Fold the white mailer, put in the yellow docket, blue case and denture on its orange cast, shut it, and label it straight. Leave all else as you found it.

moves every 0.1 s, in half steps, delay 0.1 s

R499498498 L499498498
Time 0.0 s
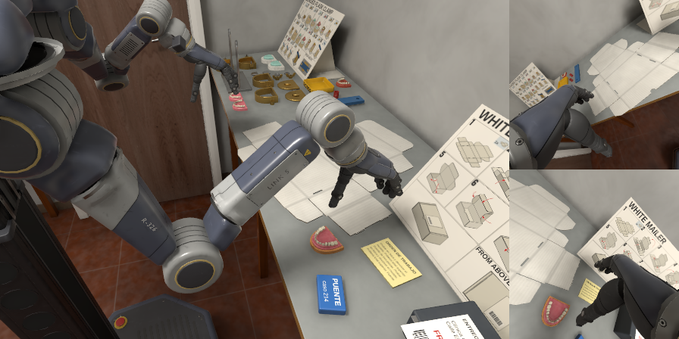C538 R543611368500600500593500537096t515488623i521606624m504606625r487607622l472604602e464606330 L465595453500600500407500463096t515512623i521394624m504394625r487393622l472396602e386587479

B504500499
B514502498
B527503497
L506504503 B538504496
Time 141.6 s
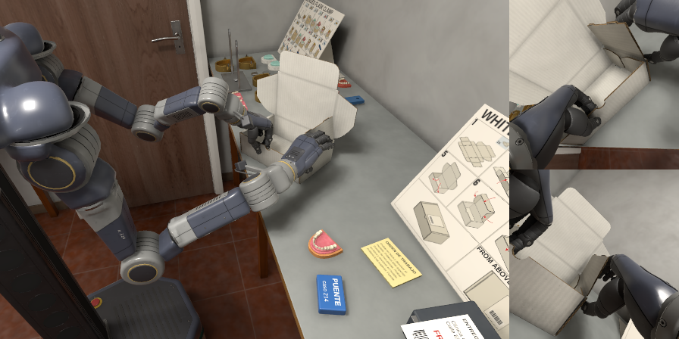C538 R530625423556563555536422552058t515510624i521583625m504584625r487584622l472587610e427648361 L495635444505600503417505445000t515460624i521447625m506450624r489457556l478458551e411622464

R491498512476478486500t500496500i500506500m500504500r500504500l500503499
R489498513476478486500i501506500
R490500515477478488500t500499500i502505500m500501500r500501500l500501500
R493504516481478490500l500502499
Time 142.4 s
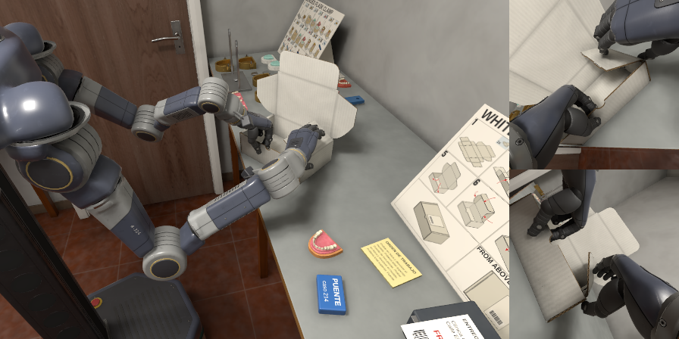C538 R527627427550571550501442581055t515515624i520586625m504585625r488586622l472588609e442643361 L495635444505600503417505445000t515460624i521447625m506450624r489457556l478458551e411622464

R496508509482480492500t500495500i502497500m500498500r500498500l500498500
R498506508482480492500
R501506509482480492500t500502500i501499500r500496500l500497500 Lt499464480
R502506508483480494500t500510499i500496500m500498499r500497500
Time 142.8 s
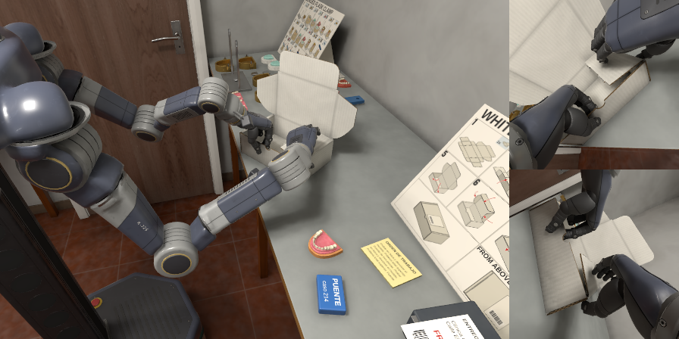C538 R527628429547574548484454587057t515511624i521584625m504584625r488584622l473585609e448640360 L495635444505600503417505445000t514460624i521447625m506450624r489457556l478458551e411622464

R503506505483480494500t501520498i500491500m500496499r500496500l500496500
R505506504483480494500t502530493i500484498m500492498
R505506504483480494500t502527493i500483498m500492499r500495500l500496500
R502506508483478494500i500488498
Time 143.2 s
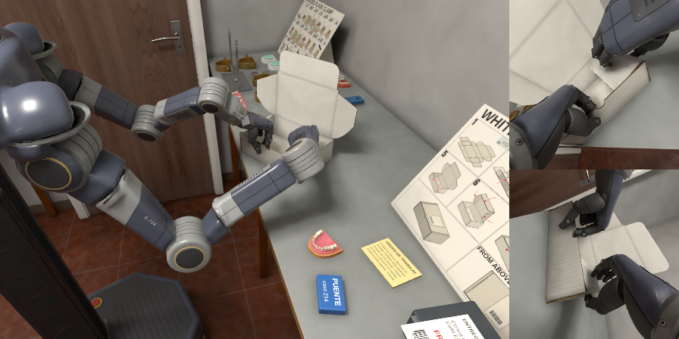C538 R528630429544578545471465589033t514527623i520575625m504577624r488580622l473581609e454637360 L495635444505600503417505445000t514460624i521447625m506450624r489457556l478458551e411622464

R500504512483478494500t503518495i500490498m500493500r500495500l500496500
R498504513483478494500t502510498i501493499m500495500r500492500l500492500e533472497
R498506513483478494500t502506499i501495500m500498501
R501510513483478494500t501503500i501498500m500501501
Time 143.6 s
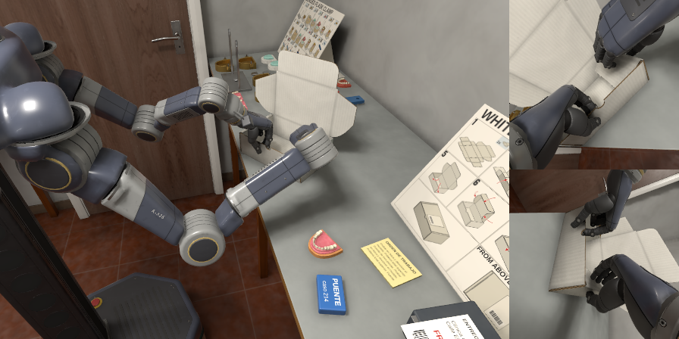C538 R529631430541581542453479586023t515531622i520570624m504570624r488571622l472573609e463629360 L495635444505600503417506445000t514460624i521446625m506450624r489457556l478458551e411622464

R502512511483478494500t501508498i501497500
R502514508484478496500i500498500
R504516507483478498500t503518494i500493499m500497499 Lt498465480
R504516507481478499500t504525490i500487497m500494498
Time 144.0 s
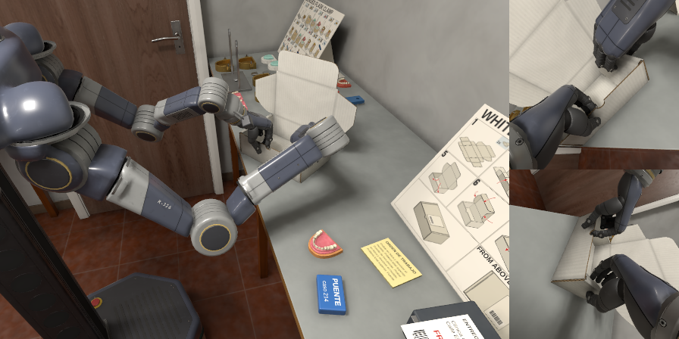C538 R530633431537585538439491579021t514533622i520569624m504570624r488569622l472572609e469622362 L495635444505600503417506445000t514460624i521446625m506450624r489457556l478458551e411622464

R501520506482480501500t504524490
R499528510481484504500t504523491i500486496m500494499r500496500l500496500
R496536514480488509500t502510497i500494499m500499500r500498500l500498500
R495550515479494516500t500498501i500501501m500502501r500501500l500501500
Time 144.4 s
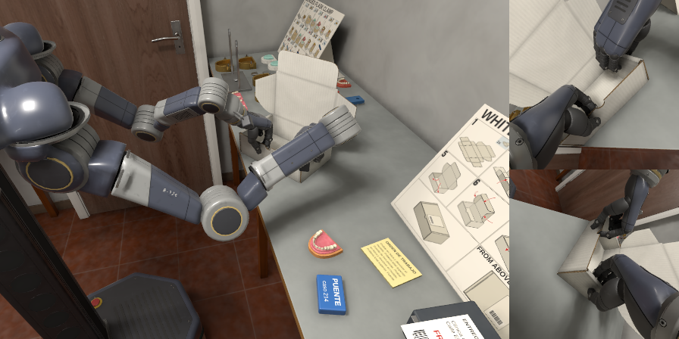C538 R531635431531590531430500572014t514536621i520565624m504565623r488567622l472569609e475614365 L495635444505600503417506445000t514459623i521446625m506450624r489457556l478458551e411622464

R495550512483498514500t501495502i501503501m500504502r500498500l500497500
R500528507492500507500t503503500i501499500m500502501
R501508502t504517496i500492498m500498500
R501502497t504530488i500485496m501493498r500496499
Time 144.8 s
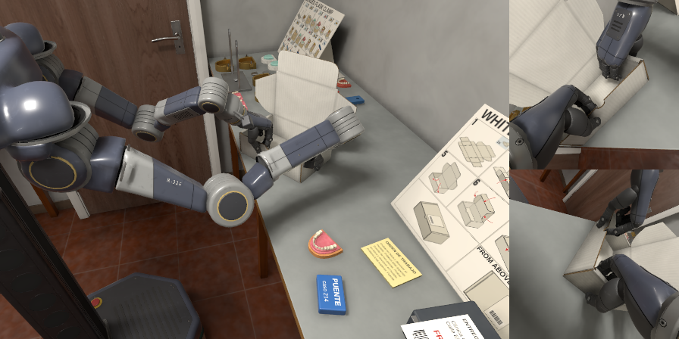C538 R530641433524594525429500571025t514529623i521570625m504569624r488566622l472567609e476612368 L495635444505600503417505445000t514460624i521446625m506450624r489457556l478458551e411622464

R502502496t505537483i499480494m501490497r500494498
Ri499480494
R502502499i499479494m500490497
R500500500i500482494r501495499
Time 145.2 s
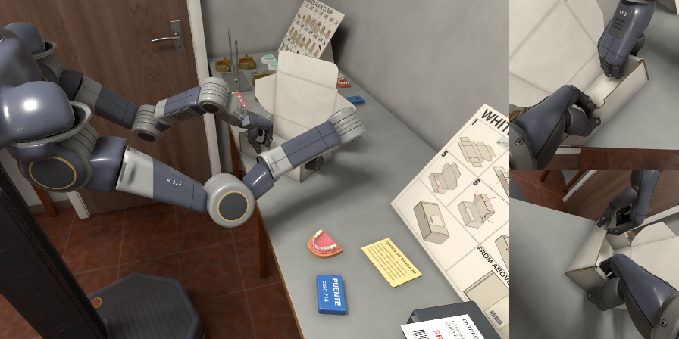C538 R531642432524594524429500571014t514535622i520565624m504565624r487564621l472566609e476612368 L495635444505600503417505445000t514460624i521446625m506450624r489457556l478458551e411622464

R498498501t506532484i500483495m500492498r501496499l500497500
R497496502t506529485m500494499l500496500
Ri500486495l500496500
R498498501t506530484i500484494m500492498r500497499l500497500
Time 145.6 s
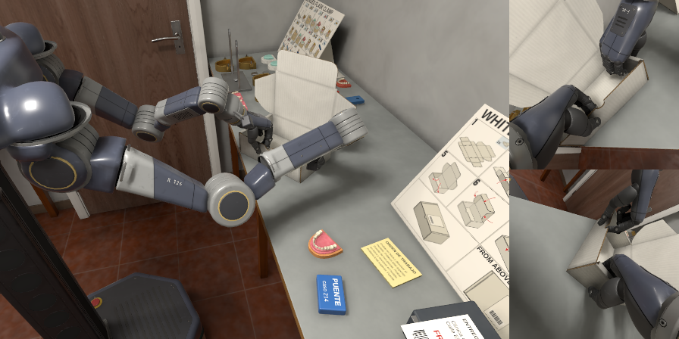C538 R532642431525594524429500571003t514541621i520560624m504561623r488562621l472563609e477611367 L495635444505600503417505445000t514460624i521447625m506450624r489457556l478458551e411622464

R498498501
Rl501498500 Lt497465480
Rl501497499
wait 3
Rm501492496l500499500
hold
hold
R497498495500506500500 L501512502
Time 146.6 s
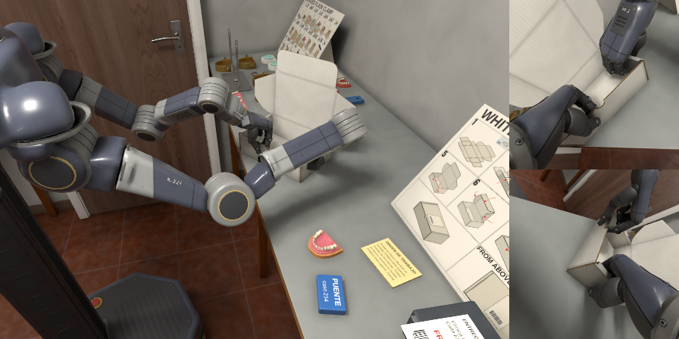C538 R532642431524594524429500571003t515541622i521559624m504560624r488561621l472561609e477611368 L495635444505600503417505445000t514460624i521447625m506450624r489457556l478458551e411622464

R497498490500512500500 L504510502
R496498489500514500500 L506510503
R497498490500514500500 L507510505
R497498490500514500500t505531483 L506508506
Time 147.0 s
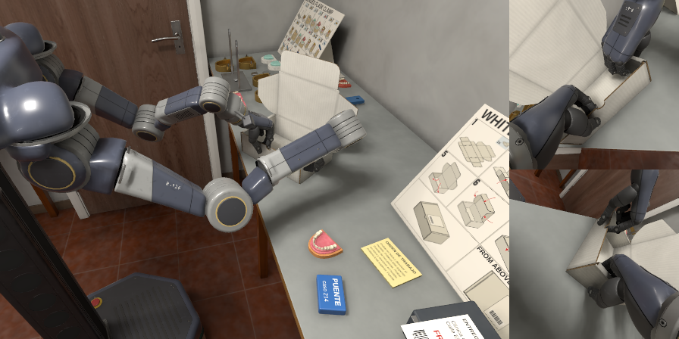C538 R532642429526594522435500576003t515541622i521559624m504560624r488562621l472562609e475614365 L496635444504600503417505445000t513460624i521447624m506450624r489457556l478458551e412622464

R497498490500514500500 L506508506
R497498490500514500500 L506506506
R497498490500514500500 L506506506
R496498489502514499500 L507506505498500501500m498520488
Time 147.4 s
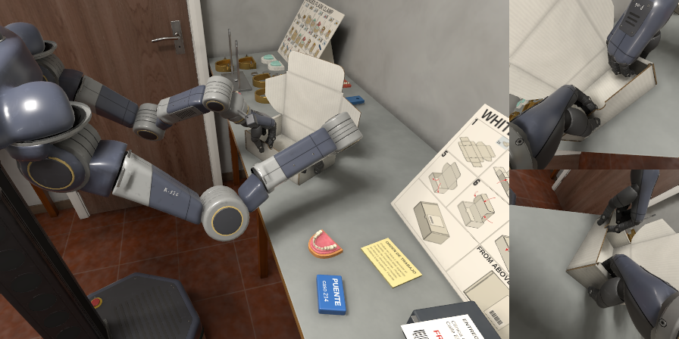C538 R532642426528594519443500582003t514541622i521559624m504560624r488562621l472562609e473618363 L498635445504600503417505445000t513460623i521448624m506449625r489457556l478458551e413621464

R497498490502512499500 L506504506
R497498495500508500500
Rt504524488i499488495m500493497r500498500l501498500
Rt501508497i500496499m500497499r500499500l500499500 Li499514493m498521486
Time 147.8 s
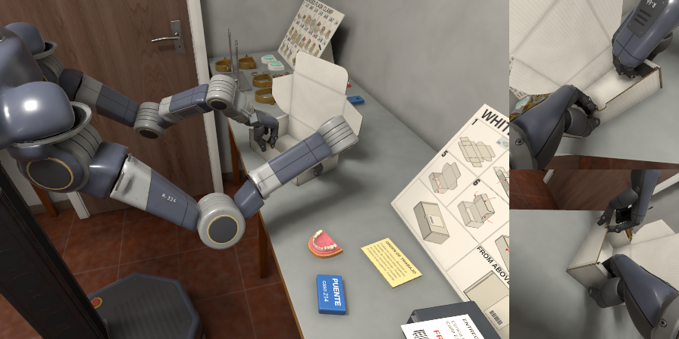C538 R532642425529594518449500586003t514541622i521559624m504561624r488562621l472562609e471620361 L499635446503600502416504445000t512460623i521448624m506449625r489457556l478458551e413620464

Rt500499500i500501500m500501500r500501500l500501500
Rt500498500i500502500m500502500r500502500l500502500
Rt500497500i500503500m500503500r500503500l500503500
Rt500497500i500504500m500504500r500504500l500504500
